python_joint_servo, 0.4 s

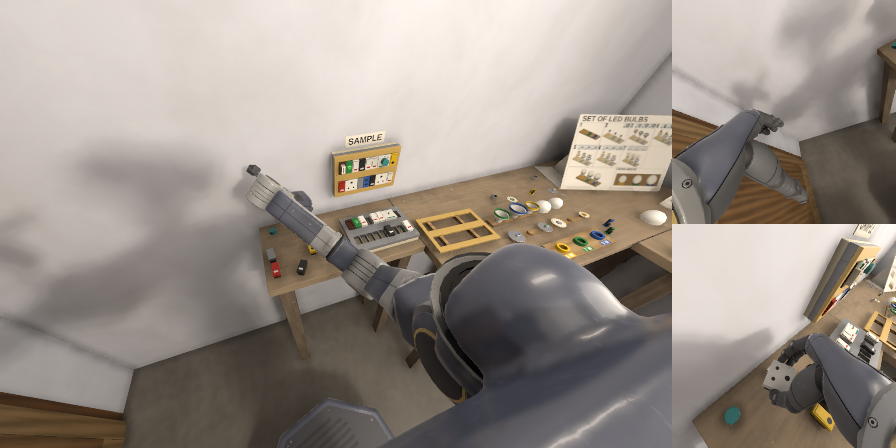R joints 12 51 -35 71 -12 -102 100, 637 -247 85, 34 6 -94, 13 -99 -1, 40, tips 15 19 124, 24 74 125, 6 74 125, -10 42 56, -22 41 51. L joints 83 93 -46 114 92 -97 32, 389 322 314, 0 0 -100, -100 0 0, 96, tips 15 12 123, 21 -106 124, 4 -106 125, -13 -107 122, -28 -104 102. Torso joints 522. Base. Head -35 45. Camera 100 -46 586, 58 -40 -70, -57 -82 0
right.servo_j([0.214, 0.891, -0.618, 1.246, -0.212, -1.789, 1.754])
right.gripper.move(0.040)
right.move_thumb(0.015, 0.019, 0.124)
right.move_index(0.024, 0.074, 0.125)
right.move_middle(0.006, 0.074, 0.125)
right.move_ring(-0.010, 0.042, 0.056)
right.move_little(-0.022, 0.041, 0.051)
left.servo_j([1.449, 1.630, -0.801, 1.990, 1.602, -1.700, 0.553])
left.gripper.move(0.096)
left.move_thumb(0.015, 0.012, 0.123)
left.move_index(0.021, -0.106, 0.124)
left.move_middle(0.004, -0.106, 0.125)
left.move_ring(-0.013, -0.107, 0.122)
left.move_little(-0.028, -0.104, 0.102)
torso.move(0.522)
base.move(0.000, 0.000, 0.000)
head.move(-0.604, 0.778)

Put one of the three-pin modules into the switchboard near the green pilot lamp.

right.servo_j([0.501, 0.742, -0.653, 1.548, 0.006, -1.607, 1.246])
right.gripper.move(0.025)
right.move_thumb(0.016, 0.037, 0.121)
right.move_index(0.023, 0.065, 0.124)
right.move_middle(0.006, 0.066, 0.123)
right.move_little(-0.021, 0.041, 0.051)
left.servo_j([1.449, 1.630, -0.802, 1.990, 1.600, -1.699, 0.553])
